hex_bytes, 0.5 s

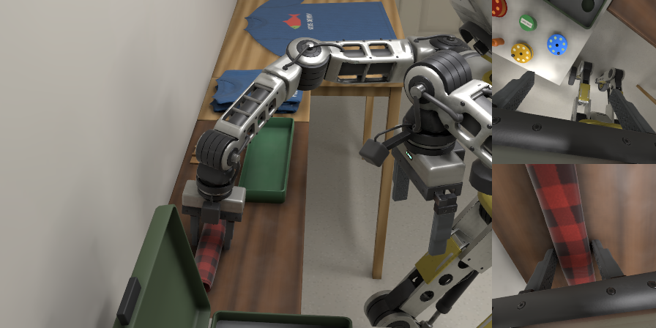R -100 791 919, -12 99 1, 99 12 -12, 52. L 213 549 671, 0 100 0, -20 0 98, 110. Camera 808, -2 56 83, 100 4 0

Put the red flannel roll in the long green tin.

7FF7FF805800800800A71800800800800800800000
